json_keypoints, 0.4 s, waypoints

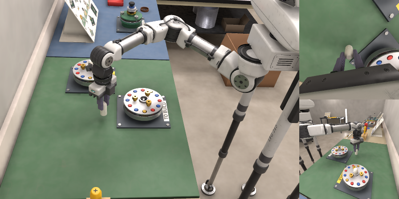R 797 16 935, 0 0 -100, -59 -81 0, 26. Base. Camera 744 895 1729, -11 -75 -65, -99 7 8
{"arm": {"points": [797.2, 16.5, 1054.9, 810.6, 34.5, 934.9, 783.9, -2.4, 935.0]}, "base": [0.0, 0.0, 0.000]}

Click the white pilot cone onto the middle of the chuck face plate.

{"arm": {"points": [713.2, -4.1, 1128.9, 718.9, 3.7, 1008.9, 707.2, -12.5, 1008.9]}, "base": [-0.2, -0.1, 0.000]}
